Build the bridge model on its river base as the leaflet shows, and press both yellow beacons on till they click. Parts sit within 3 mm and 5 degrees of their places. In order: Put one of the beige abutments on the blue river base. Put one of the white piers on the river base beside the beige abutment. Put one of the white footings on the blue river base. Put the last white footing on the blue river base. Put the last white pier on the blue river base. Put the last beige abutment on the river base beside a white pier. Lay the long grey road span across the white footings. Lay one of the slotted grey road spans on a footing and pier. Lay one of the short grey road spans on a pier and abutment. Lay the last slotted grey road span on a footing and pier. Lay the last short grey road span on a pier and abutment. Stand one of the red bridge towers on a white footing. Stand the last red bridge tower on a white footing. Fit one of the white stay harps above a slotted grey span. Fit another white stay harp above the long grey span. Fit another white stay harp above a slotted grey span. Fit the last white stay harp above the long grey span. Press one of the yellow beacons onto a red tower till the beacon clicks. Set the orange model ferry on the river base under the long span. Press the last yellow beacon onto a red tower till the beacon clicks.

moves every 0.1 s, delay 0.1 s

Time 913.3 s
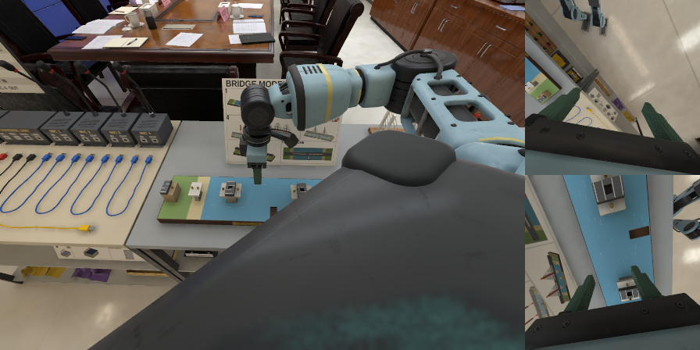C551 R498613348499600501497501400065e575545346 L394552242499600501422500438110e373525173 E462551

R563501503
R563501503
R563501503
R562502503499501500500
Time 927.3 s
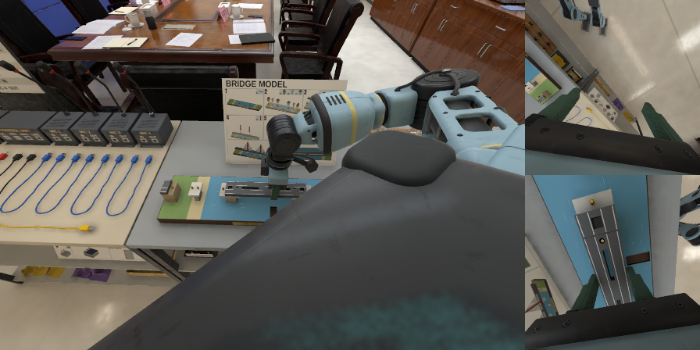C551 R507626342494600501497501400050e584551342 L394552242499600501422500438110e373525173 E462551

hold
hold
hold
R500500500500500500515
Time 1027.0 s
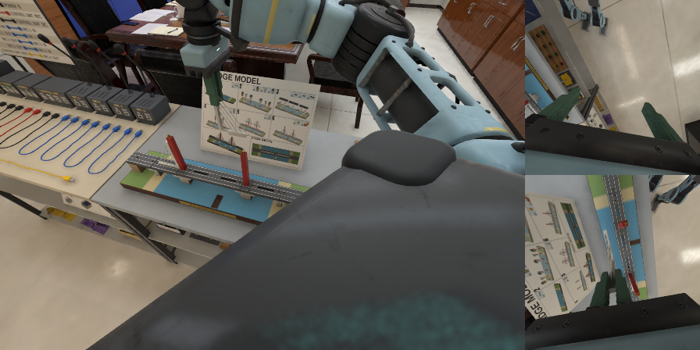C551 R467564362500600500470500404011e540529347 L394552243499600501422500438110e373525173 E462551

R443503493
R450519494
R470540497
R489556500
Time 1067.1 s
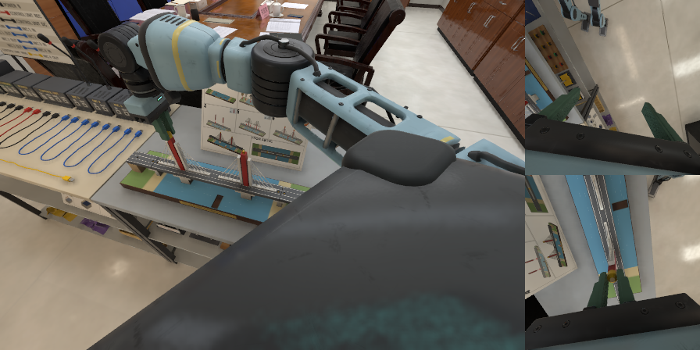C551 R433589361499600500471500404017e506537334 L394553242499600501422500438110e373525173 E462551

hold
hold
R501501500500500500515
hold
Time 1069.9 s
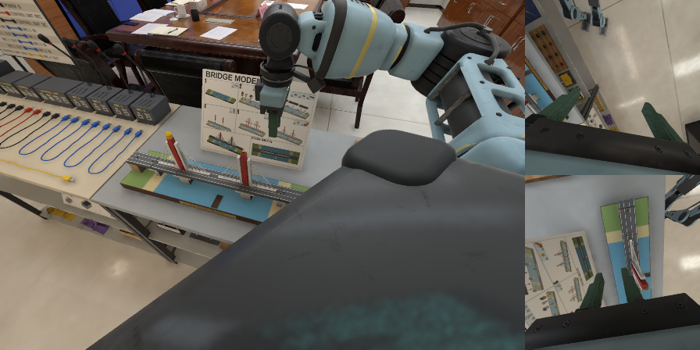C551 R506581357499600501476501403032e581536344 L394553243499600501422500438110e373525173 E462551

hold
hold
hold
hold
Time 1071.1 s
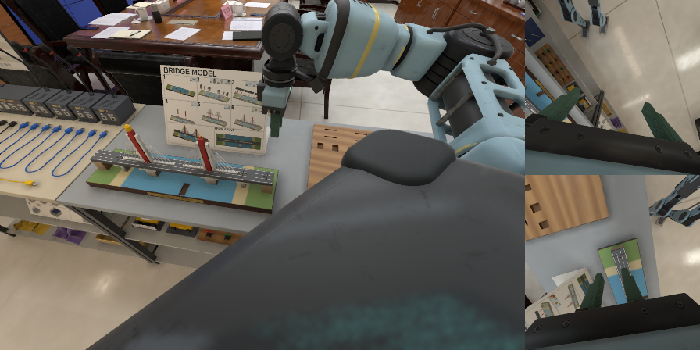C551 R507581357499600501476501403032e579536347 L394552243499600501422500438110e371525174 E462551

hold
hold
hold
hold
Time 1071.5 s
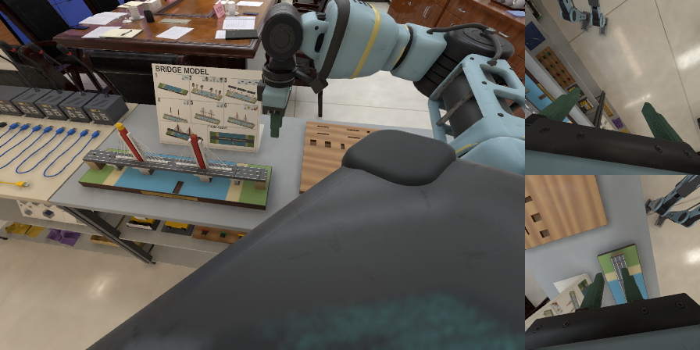C551 R507581356500600501476501403032e583536343 L394553243499600501422500438110e374525173 E462551

hold
hold
hold
hold
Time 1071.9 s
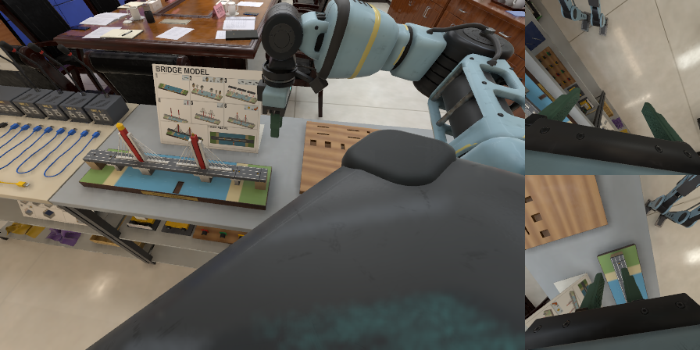C551 R507581357500600501476501403032e582536344 L394553243499600501422500438110e373525173 E462551

R501496500
R502492499
R503489500
R506489500
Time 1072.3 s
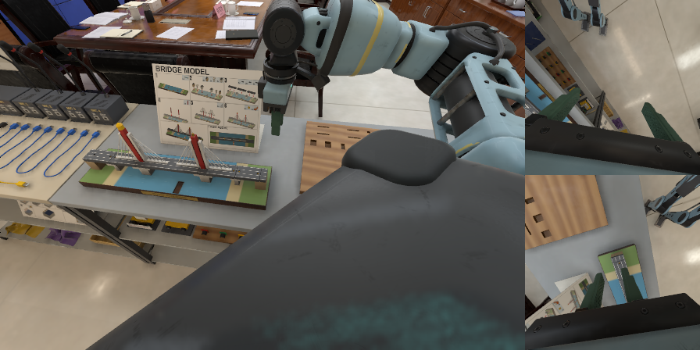C551 R508579356500600501476501403032e582535343 L394553243499600501422500438110e373525173 E462551

R514493499
R524499498500499500500
R538513498
R549526497500499500500
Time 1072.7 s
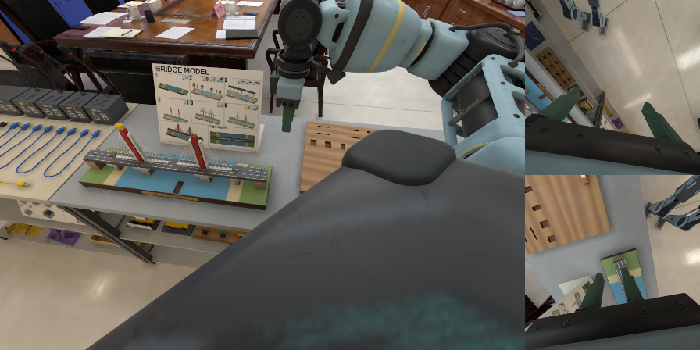C551 R516577356499600501477501403032e588535341 L394553243499600501422500438110e373525173 E462551

R553533497
R552535497500499500500
R551537496
R551537496500499500500
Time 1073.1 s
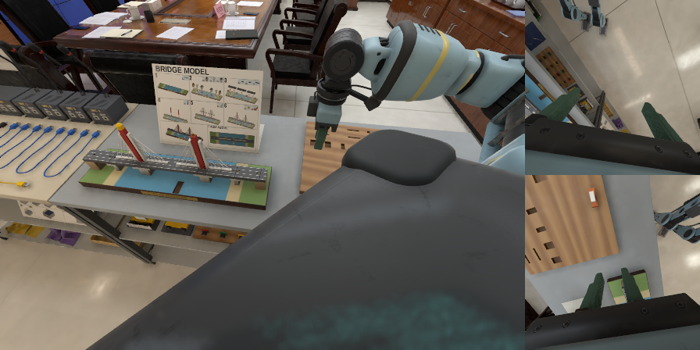C551 R539592355500600502478501402032e608540328 L394553243499600501422500438110e373525173 E462551

R550537496499498500500
R549538496e526500465
R549539497500499500500e523500466
R547538497e518499470
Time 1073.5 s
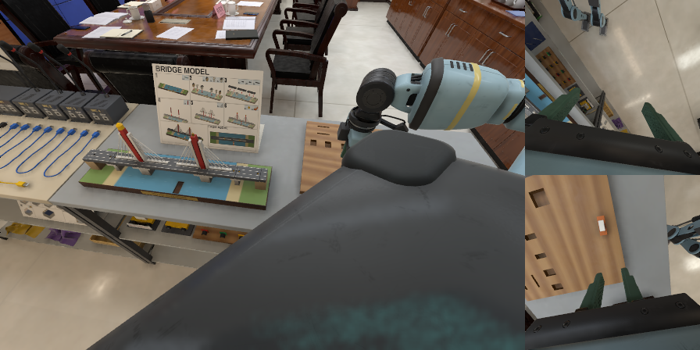C551 R561609353500600501480501402032e622541312 L394553243499600501422500438110e373525173 E462551

R541536498e512498478
R533534497500499500500
R522526499
R514520499
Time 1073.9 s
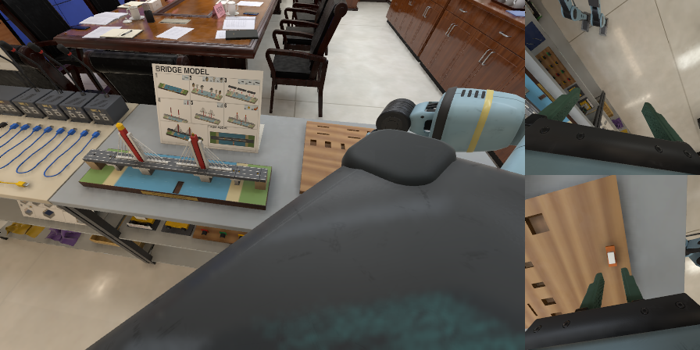C551 R578624353499600501482501402032e628540302 L394553243499600501422500438110e373525173 E462551

R508514499
R505509500
R503505500
hold
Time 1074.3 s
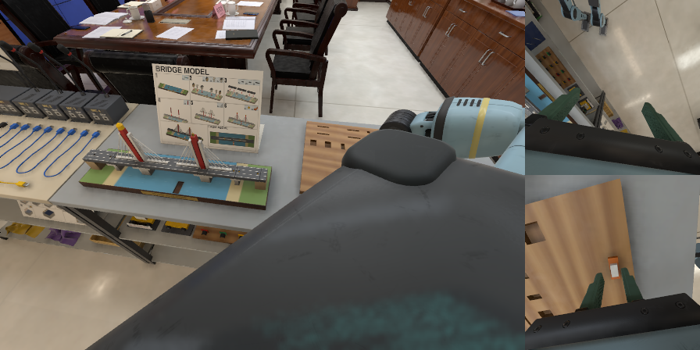C551 R581630353499600501482501402032e628540302 L394553243499600501422500438110e373525173 E462551

hold
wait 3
R499500500
hold
hold
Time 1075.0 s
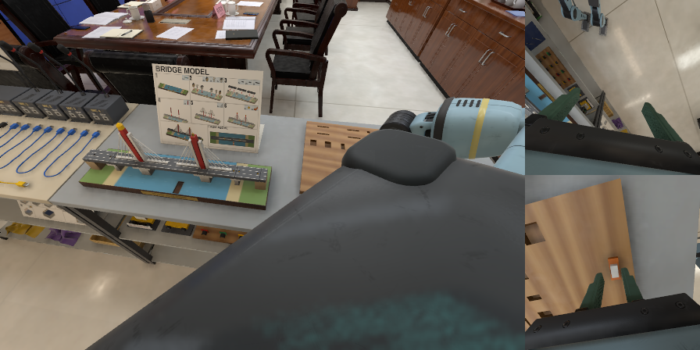C551 R581630353499600501482501402032e628540302 L394553243499600501422500438110e373525173 E462551

hold
R500503499500504500500
R500507497500508500500
R500510498
R500510499500502500500
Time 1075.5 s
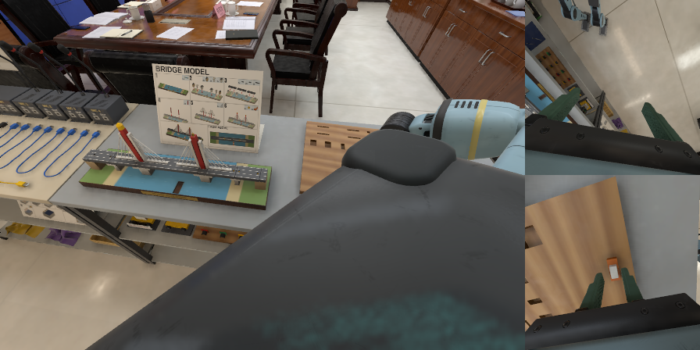C551 R581632352499600501476501403032e628540302 L394553243499600501422500438110e373525173 E462551

R500509500
R500507500
R500505500
R500504500
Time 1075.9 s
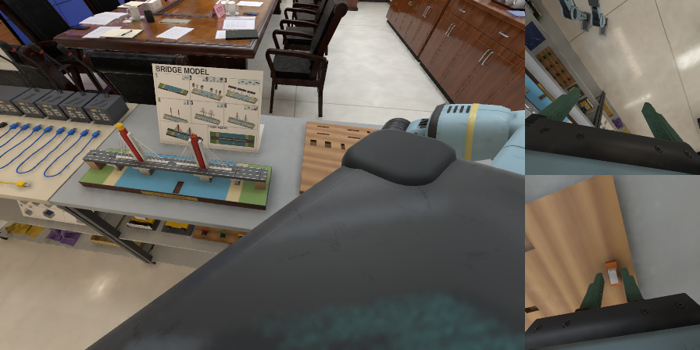C551 R581636352499600501474501403032e627540304 L394553243499600501422500438110e373525173 E462551

hold
hold
hold
R500500500500500500468
hold
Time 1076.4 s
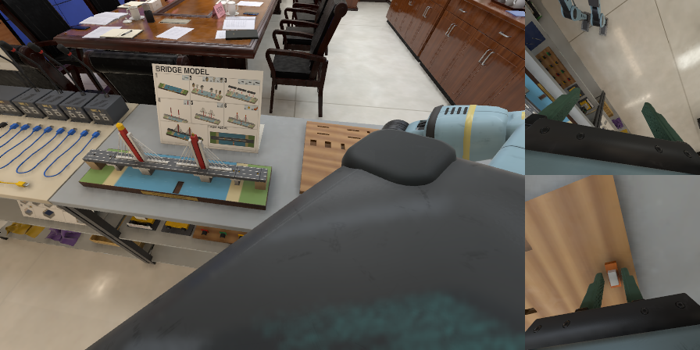C551 R581637352500600501474501403032e626540305 L394553243499600501422500438110e373525173 E462551

hold
hold
hold
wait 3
R500495500
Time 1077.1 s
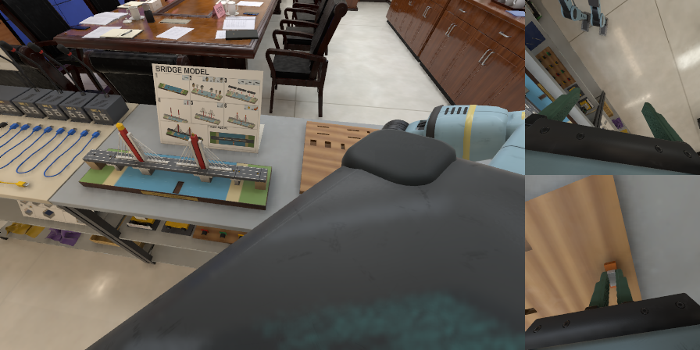C551 R581637352500600501474501403013e626540305 L394553243499600501422500438110e373525173 E462551

R499490499
R498485499e504501492
R496480500500501500500e503502493
R489475499500503500500e503500494
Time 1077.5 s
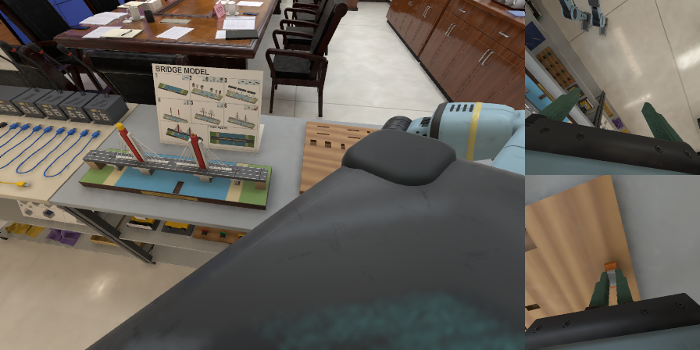C551 R581633352499600501474501403013e628540303 L394553243499600501422500438110e373525173 E462551

R479473498500506500500
R463476496500510499500
R447480494500513499500
R440485494499515500500
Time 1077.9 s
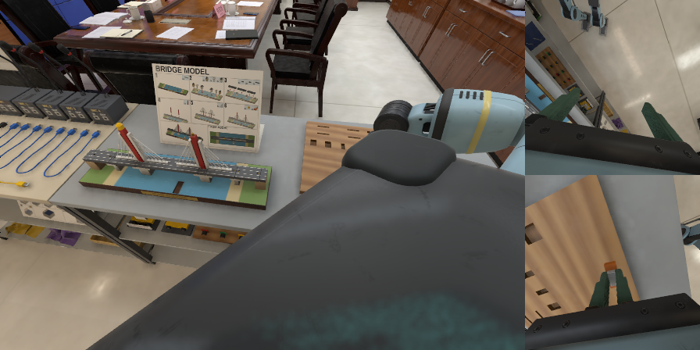C551 R571621351500600502465502406013e627540304 L394552243499600501422500438110e373525173 E462551

R438487495499517500500
R438488495500517500500
R438489495501517500500
R438489496500517501500e455502541
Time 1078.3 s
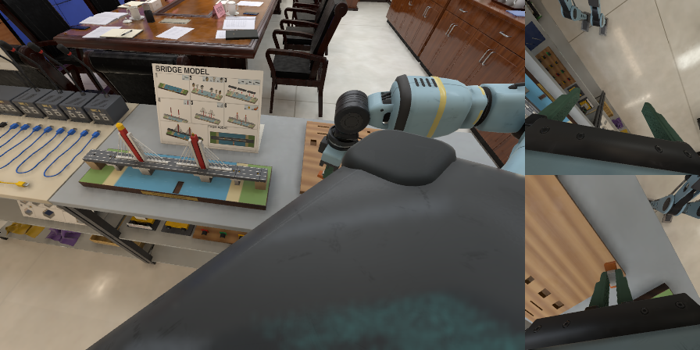C551 R544615348501600501443501418013e614543322 L394553243499600501422500438110e373525173 E462551

R438489497500517501500e448498539
R438490499500517500500
R438491499500517500500
R437491499500517501500
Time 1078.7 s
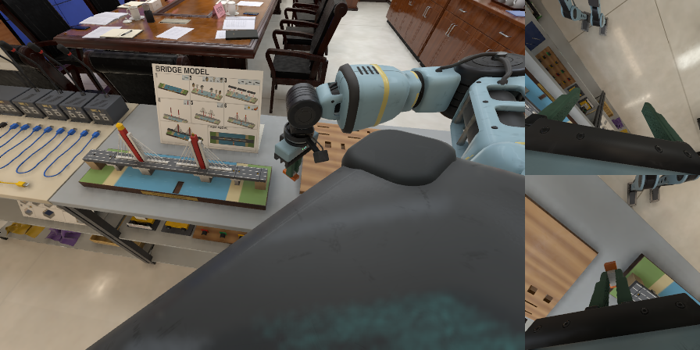C551 R516611346501600501424501435013e591543340 L394553243499600501422500438110e373525173 E462551

R438492499501517501500
R438493500500517500500
R437493501500517500500e438497509
R437493502501517501500e439496503
